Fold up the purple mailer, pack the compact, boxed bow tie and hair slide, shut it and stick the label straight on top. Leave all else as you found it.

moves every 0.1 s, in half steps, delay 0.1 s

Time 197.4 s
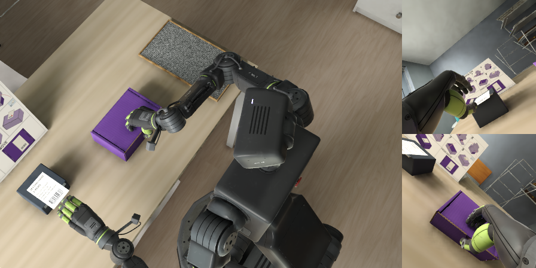C565 R466865416489599505412488546037t515521624i521573626m504573625r488574621l472575609e541831462 L417856349430551551541586470029t515475624i521432625m504431625r487431622l473428609e510852259

L481530511e514538545
Le503510512
Ri500497499
Rm500504502
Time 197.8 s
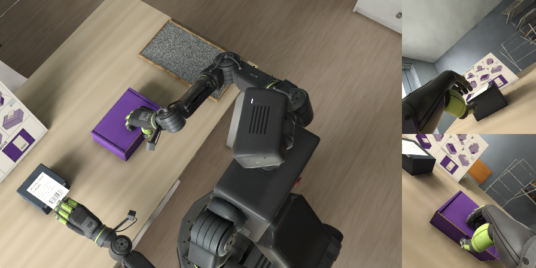C565 R466865416489599505412488546037t515521624i521572625m504573625r488574621l472575609e541831462 L413862350428550548542587473029t515475624i521432625m504431625r487431622l473428609e513861269

L489502509
Ri500499500 L467510524
Ri500503501 L454512531
L458508530
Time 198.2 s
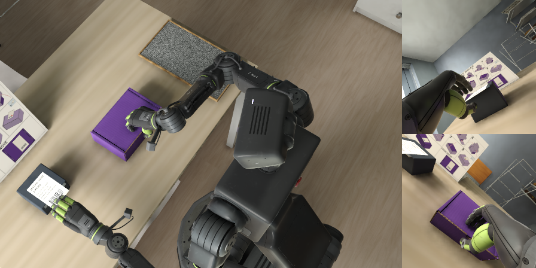C565 R466865416490599506412488545036t515521624i521569625m504574625r488574621l472575609e541831462 L408863353428550548542587473029t515475624i521432625m504431625r487431622l473428609e510863271

Rm500503502 L475502521
Ri500503500 L489498509
hold
Ri500503500m500503502
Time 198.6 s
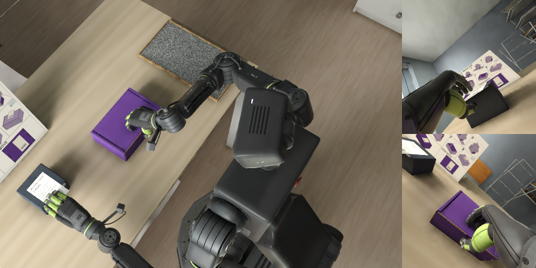C565 R466865416490599506412488545037t515521624i521572625m504573625r488574621l472575609e541831462 L403864356428550548542586473029t515475624i521432625m504431625r487431622l473428609e504864276

Ri500501500
Ri500499500 Lt500496500i500503500m500505500r500506500l500505500
Ri500499500
Rm500503502 Li500504500m500505500r500506499l500505500
Lt500497500i500504500m500505500r500506499l500505500
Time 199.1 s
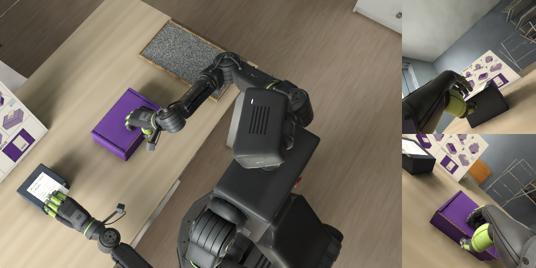C565 R466865416490599506412488545037t515521624i521573625m504573625r488574621l472575609e541831462 L403864356428550548542587473023t515472624i521434625m504434625r487435622l473432609e504864276

Lt500497500m500505500r500506500l500506500
Lt500497500i500504500m500505500l500505500
Rm500502502 Lt500497500i500504500m500505500r500505500l500506500
Lt500496500i500504500m500505500r500506500l500506500
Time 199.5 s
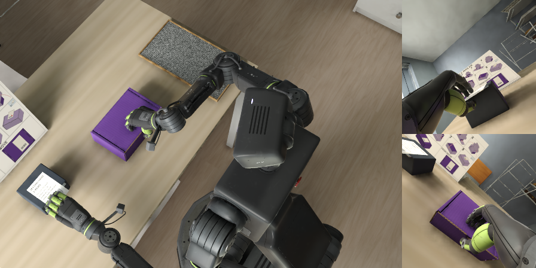C565 R466865416490599506412488545037t515521624i521573625m504573625r488574621l472575609e541831462 L403864356428550548542587473015t515469624i521438625m504440625r487441622l473438609e504864276

Li500504500m500505500r500506500l500506500
Lt500496500i500504500r500505500l500506500
Lt500496500i500504500m500500499r500501500
Lt500496500i500504500
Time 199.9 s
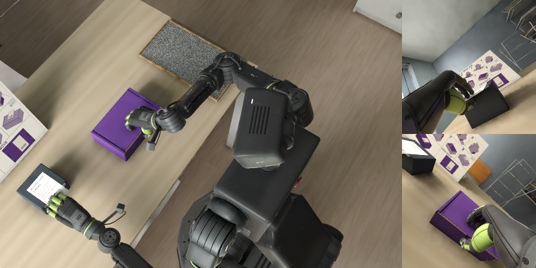C565 R466865416490599506412488545037t515521624i521573625m504573625r488574621l472575609e541831462 L403864356428550548542587473007t515465624i521443625m504444626r487447622l473445610e504864276

Lt500496500i500504500
Li500499500
Lt500496499i500503499m500502500r501503499
R502510502 Lt501491496i499506497m500503499
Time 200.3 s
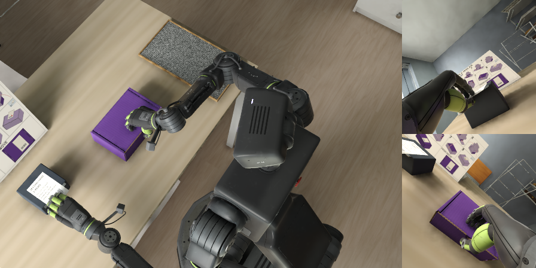C565 R466865416489599506412488545037t515521624i521573625m504573625r488574621l472575609e541831462 L404864356428550548542587473003t515462625i521445626m504444625r487446622l473448610e504864276

L500500502t501487495i499509497m500504499r501504498
hold
Lt501490497m500504498l500501500
Li500508497
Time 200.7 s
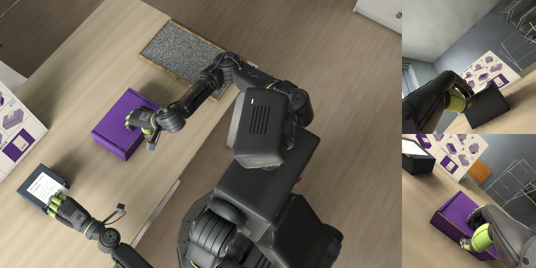C565 R466865416489599506412488545037t515521624i521573625m504573625r488574621l472575609e541831462 L403864356428550548542587473000t516459623i521445625m504445625r487447622l473448610e504864276

hold
hold
R502506502t500503500m500499500r500496500l500497500 L502494500
R502502502t501514497i500494499m500496499 L506484498
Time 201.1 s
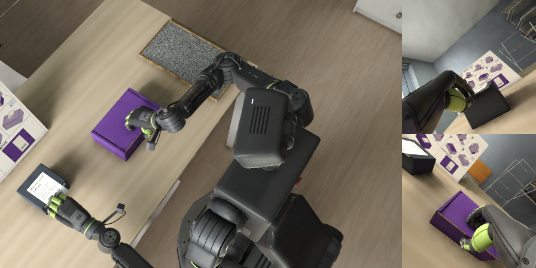C565 R466865416489599506412488545037t515521624i521573625m504573625r488574621l472575609e541831462 L403863356428550548541587473000t516459623i521446625m504445625r487447622l473448610e505864276

R504494502t502526493i500487498m500492498 L512474495
R504482502t503532488i499483495m500490497 L519466491i499508497m501504499r500502499
R504456506498496500500t502519493i499489497m500492498r500495500l500495500e497472512 L527454487i499508497e487458453
R501438514500488498500t498480506i500508503m500504502r499500500l500499500 L534446496500500502500
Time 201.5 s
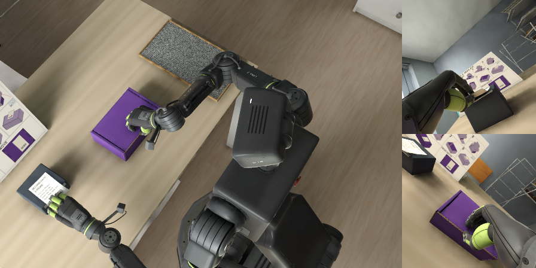C565 R466864416491599505412489546005t517543619i521561623m504566624r488570621l472572609e541831462 L405859355428550548542586473000t516458623i521447625m504446624r488450621l473448610e501857268

R498450530500478498500t498475509r500501500 L540450532l500501500
R498476540500468496500m500506502l500502500 L542460572502500504500t500495498i499505498m500503499r500499501
R497490546500464496500t499492501i500503500r500501500 L541466596504500506500e469530554
R495492546500464496500l500501500 L540468602504500506500e476544575
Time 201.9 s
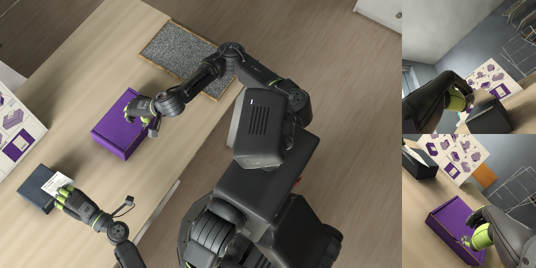C565 R465855421492600504405492532027t515527624i521568626m504569625r488570621l472571609e544824468 L413850361427549548541587473000t516458623i521447625m504446625r488450621l473449610e495852265

R496494544500464496500 L542470603504500506500m500502499
R498494544500464496500 L542472603504500506500r500501500
R498492544500464496500 L542472603504500504500
R498492544500464496500 L542472601504502504500
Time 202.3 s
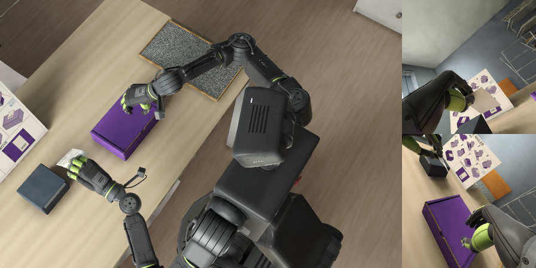C565 R464854431496600502400495505029t515525624i521569625m504569625r487570621l472572609e552820474 L421844383425544549537590476000t516459623i521447625m504447625r488449621l473449610e490861282

R498492544500464496500 L551478597504502504500e508534599
R498494544500464496500 L561484592502500504500
R496492542500464498500 L576494582
R496492542500466498500 L584502573
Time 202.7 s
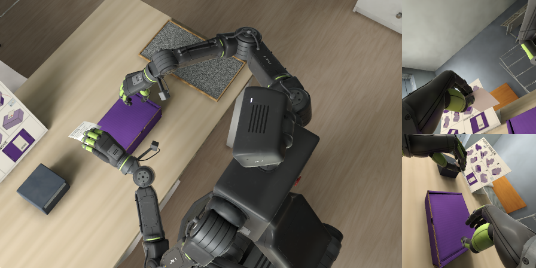C565 R463853441499600501402499479029t515525624i521569625m504569625r487570621l472572609e556816477 L431840404424542550535591477000t516459623i521447625m504447625r488450621l473449610e491868303

R496494544502466496500 L588508569502502500500e534516564
R496494542502464496500 L588508567e524508563
R496494542500462496500 L588506567e530506566
R496494538500466496500 L583504565500500500500t500492498i500506498m500503499r500501500e538506566
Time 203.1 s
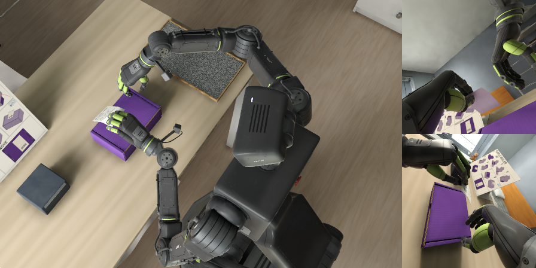C565 R462852450501600501411502454029t515525624i521569625m504569625r487570621l472572609e555815477 L450841420424541550534591478000t516458623i521447625m504447625r488450621l473449610e498872318

R497496522502478498500 L552502541t500494498i500505498
R500496506 L519500513t500495498
Lt500493498m500503498
Lt500495498r500501500
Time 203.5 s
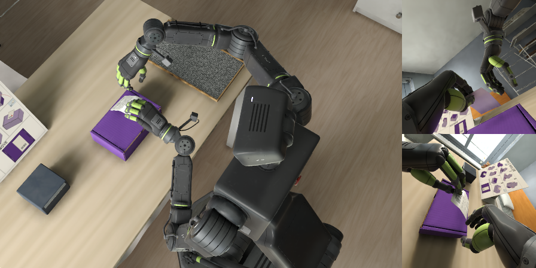C565 R461851456502600502420503440029t515525624i521569625m504569625r487570621l472572609e552814476 L461842430423541550534591478000t515459623i521448625m504447625r488451621l473449610e504873327

hold
hold
L500498496
hold
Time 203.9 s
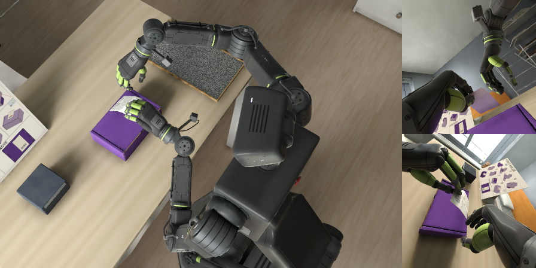C565 R461851456503600502420503440029t515525624i521569625m504569625r487570621l472572609e552814476 L461842429424541550534591478000t515459623i521448625m504447624r488452621l473449610e503873327

hold
hold
R491502487502496502500 L492512500504496498500
R479504479504492506500 L486524503506492496500
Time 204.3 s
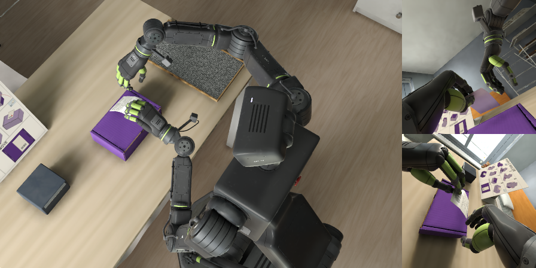C565 R461851456502600502420503440029t515525624i521569625m504569625r487570621l472572609e552814476 L461842429424541550534591478000t515459623i521448625m504447624r488452621l473449610e503873327

R473504474506490506500 L490526501506492496500
R473504476506488506500 L498524496
R475504477506488508500e479498489 L509522490
R477504475506490508500 L515522487
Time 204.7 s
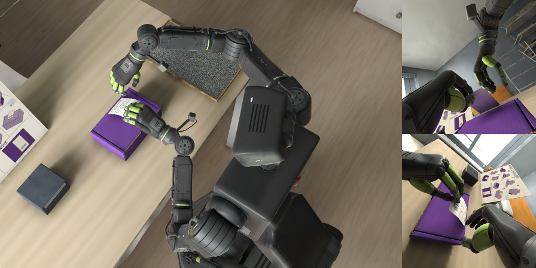C565 R455853451497600506425502434029t515525624i521569625m504569625r487570621l472572609e547815473 L459848429422541548537591483000t515459623i521448625m504447624r488452621l473449610e505873328

R477502477506490508500 L519524487
R475504477506490506500 L517528487
R475504477506490506500 L515530489
R477504477504490508500 L513530489
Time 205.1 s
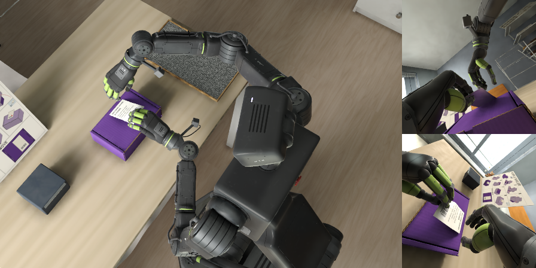C565 R450854447492599509430501428029t515525624i521569625m504569625r487570621l472572609e543815471 L462854427422541548537591483000t515459623i521448625m504447624r488452621l473449610e507874324

R487502485 L508518492
R496498494502498502500
R500498498
hold
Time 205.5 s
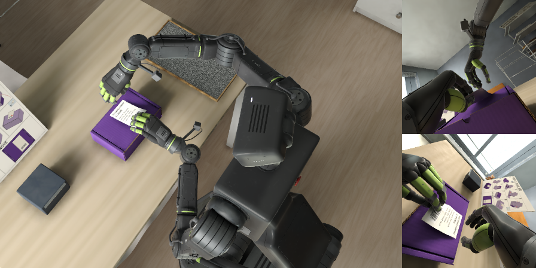C565 R447855444488599510433500426029t515525624i521569625m504569625r487570621l472572609e541815469 L464857426422541548537591483000t515459623i521448625m504447624r488452621l473449610e508874322

R500500496
R497512480 L500498498
R496526462
R496534460
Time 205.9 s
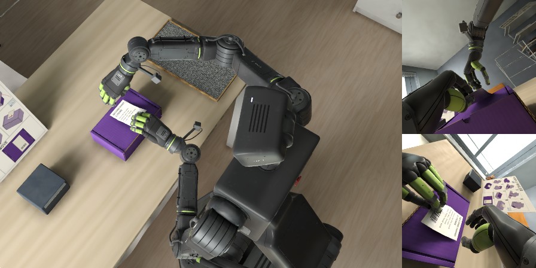C565 R447857442488599510433500426029t515525624i521569625m504569625r487570621l472572609e540816468 L464857426422541548537591483000t515459623i521448625m504447624r488452621l473449610e509874322

R498534472
R499532486
R500526496
R502524500
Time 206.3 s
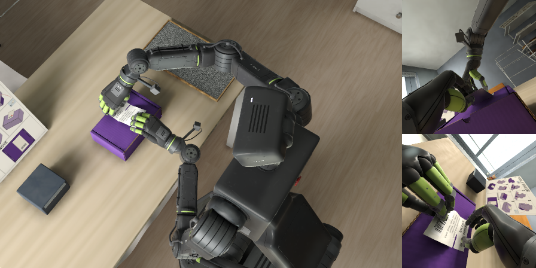C565 R446863437488599510433499426029t515524624i521568625m504569625r487570621l472572609e539820466 L464858426422541548537591483000t515459623i521448625m504447624r488452621l473449610e508874322

R502532500
Rt500500501i501502501 Lt500492497i500505498r500501500
R502532502t501503500i501501501m500499500 Lt500490497i500506498
Rt501508499i500499500m500498499
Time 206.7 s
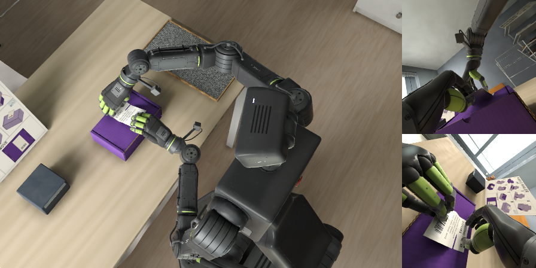C565 R446863437487599511433499426030t515523624i521567625m504569625r487570621l472572609e539821466 L464857426422541548537591483000t515459623i521448625m504447624r488452621l473449610e508874322

Rt501513497i500496499m500497499 Li499506498
Rt501511498i500497499 Lt500493497i499505498
Ri500497500 L500496500t500498499i500502499m500501499
Rt501503500 Lt500501500i500499500m500499500r500499500l500499500
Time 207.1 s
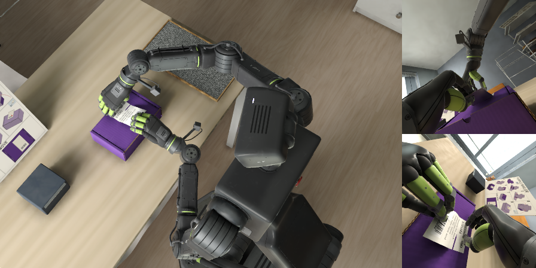C565 R445864436487599510433498426020t514531622i521566624m504567624r487570621l472572609e539821466 L464857426422541548537591483000t515459624i521448625m504447624r488453621l473449610e508874322

Rt501500501i500500501m500501501 L502494500t500503500i501496500m500496500r500496500l500496500
Rt501498501i500501501 L502492500t500505500i500494500m500494500r500494500l500495500
Ri500502501m500502501 L502494498t500508500i500491501m500492501r500484501l500486500
Rt501497501 L506494496t500508500r500488500
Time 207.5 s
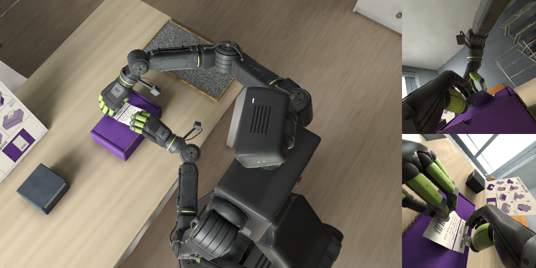C565 R445864436486599510433498426020t514531623i521565624m504567625r487570621l472572609e539821466 L464856426422541548537591483007t515465624i522444625m504443624r488448621l473445610e508874322

Rt501496501i500503501 L508496494t501506500r500491500l499492500
L512496493m500498500l500497500
Rt501495501 L515496491
Rt501495502 L519494491t500497498
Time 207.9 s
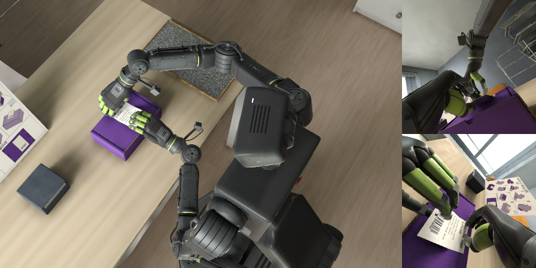C565 R445864436487599509433498426021t514531622i521565624m504568625r487570621l472572609e539821466 L465856425422541548537591483022t516474625i521438626m504438625r488437622l473435610e509874322

R506532506502500496500 L523492489t499496498
L525490487t499495498
L525488485t499495498
R504532504 L525490483500500498500t499494498
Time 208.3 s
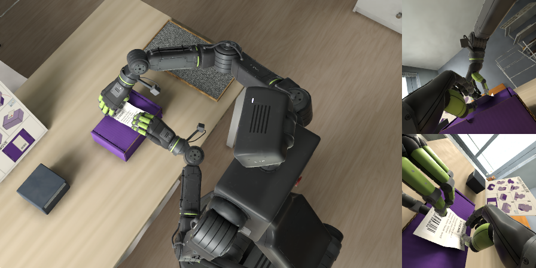C565 R446864436487599510433499425022t517530623i521566624m504568625r487570621l472572609e539821466 L467856423422540548537591483021t516474625i521438626m504437625r488437622l473435610e510875321

L525490483t499494499
L525490483t499494499
Rm500501500 L517492489t499496500
Ri501503501
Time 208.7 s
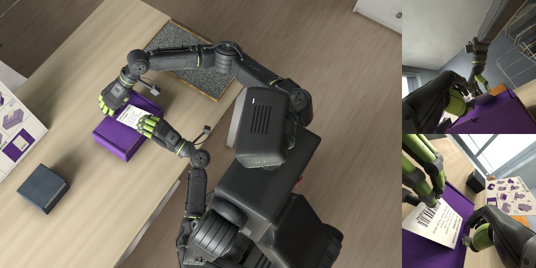C565 R446864436487599510433499426023t515530623i520566624m504568625r487570621l472572609e539821465 L472854420422541548537591483015t515468623i521438626m504437625r488437622l473435610e513875318

hold
L496502502
Lt500501500
Lt500502501i500502500r500501500l500502500
